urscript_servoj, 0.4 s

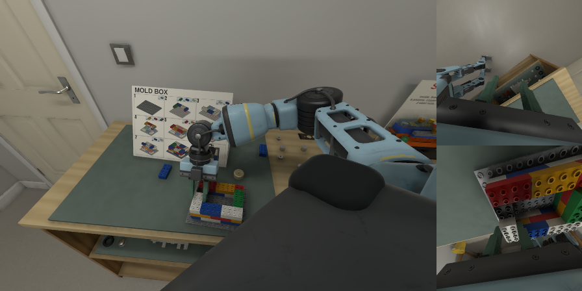R joints 99 47 -101 100 -71 71 -87, 409 -182 74, -31 32 -90, -72 -69 0, 31. L joints 123 69 -82 122 109 -107 -37, 358 327 322, 0 0 -100, 100 -6 0, 46. Torso joints 481. Base. Head -37 42. Camera 126 -50 570, 59 -45 -67, -60 -80 0
servoj([1.7223, 0.8169, -1.7651, 1.7518, -1.2373, 1.2462, -1.5145]) # right
rq_move(183) # right
servoj([2.1501, 1.2013, -1.4255, 2.1234, 1.8968, -1.8723, -0.6464]) # left
rq_move(149) # left
set_torso([0.481])
set_base([0.000, 0.000, 0.0000])
set_head([-0.6443, 0.7344])

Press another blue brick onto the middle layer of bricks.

servoj([1.7232, 0.8176, -1.7621, 1.7441, -1.2178, 1.2512, -1.5259]) # right
rq_move(159) # right
servoj([2.1535, 1.2006, -1.4231, 2.1223, 1.8985, -1.8748, -0.6459]) # left
set_base([0.000, 0.000, -0.0006])
set_head([-0.6418, 0.7344])
